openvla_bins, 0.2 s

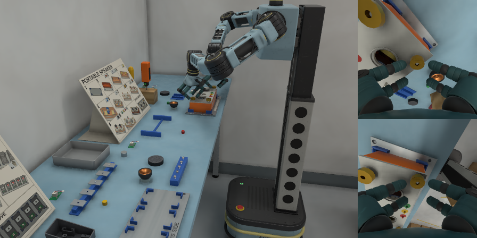R 201 -169 1777, 2 97 26, 99 -4 9, 35, tips 19 -25 110, 19 26 110, -19 25 110, -19 -25 110. L 61 -106 1629, -7 87 49, -85 21 -49, 35, tips 19 25 110, 19 -26 110, -19 -25 109, -19 25 109. Base. Camera 597, -1 -92 -39

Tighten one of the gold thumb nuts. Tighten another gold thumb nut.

135 129 132 126 52 96 79 128 128 128 128 128 128 128 128 128 128 128 128 125 131 124 128 55 97 79 128 128 128 128 128 128 128 128 128 128 128 128 128 128 128
